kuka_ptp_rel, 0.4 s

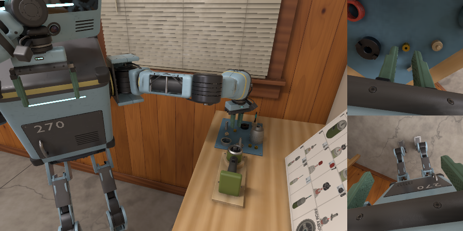R joints 136 6 -59 103 -59 115 -71, 299 2 370, 0 0 -100, 0 -100 0, 110. L joints 121 32 101 94 85 75 49, 180 714 42, 0 0 -100, -12 -99 0, 24. Torso joints 427. Base. Camera 930 72 615, -80 35 -48, 40 92 -1

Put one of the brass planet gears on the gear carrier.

R: PTP_REL {A1 -0.02, A2 0.06, A3 0.02, A4 0.06, A5 0.02, A6 0.00, A7 0.01}
L: PTP_REL {A1 -1.38, A2 0.43, A3 2.31, A4 -0.31, A5 1.21, A6 -1.55, A7 -0.25}
